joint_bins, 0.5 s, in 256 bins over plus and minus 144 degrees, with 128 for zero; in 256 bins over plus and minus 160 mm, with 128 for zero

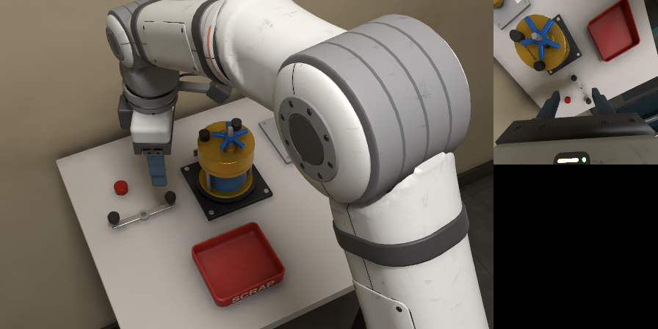R joints -8 29 92 0 59 123, 620 77 124, 0 0 -100, -90 43 0, 62. Torso joints 368. Camera 92 220 763, 56 -30 -77, -44 -90 3

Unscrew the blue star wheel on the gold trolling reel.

136 125 126 128 133 151 152 128
